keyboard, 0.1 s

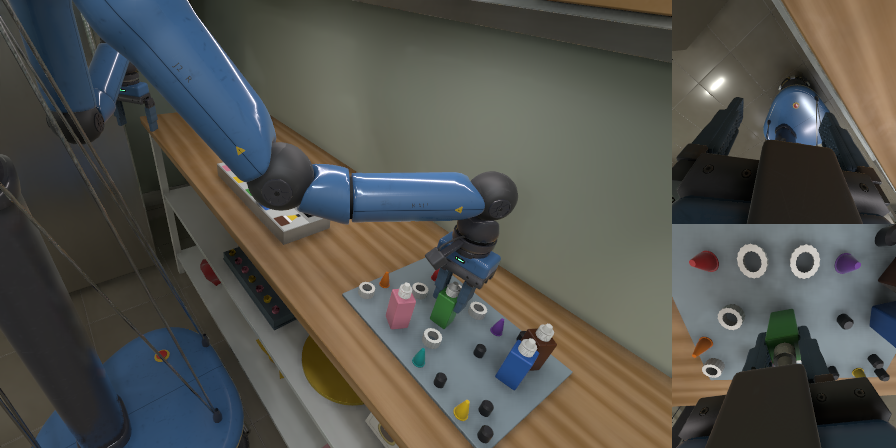R 263 482 474, 0 100 0, 69 0 -72, 35. L -567 439 1073, 0 100 4, 98 1 -19, 94. Base. Camera 555, 6 57 82, 100 -10 0

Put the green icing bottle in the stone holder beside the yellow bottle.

R> a1 r2 w1 x5
